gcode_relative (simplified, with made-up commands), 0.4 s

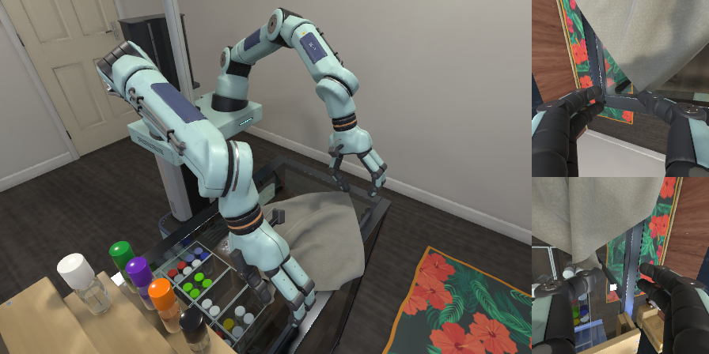R 827 -482 989, 40 0 -92, 92 0 40, 59, tips 0 -41 177, 15 40 178, -15 40 178. L 802 -76 988, 40 0 -92, -92 0 -40, 58, tips 0 41 177, 15 -40 178, -15 -40 178. Camera 973 -700 1487, -50 61 -61, 78 63 -1

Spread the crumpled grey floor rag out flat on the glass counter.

T1 G91 G1 X-16.1 Y-0.3 Z-0.3 A0.0 B0.0 C0.0 S63.3
T2 G91 G1 X-13.5 Y-0.4 Z0.5 A0.0 B0.0 C0.0 S62.8
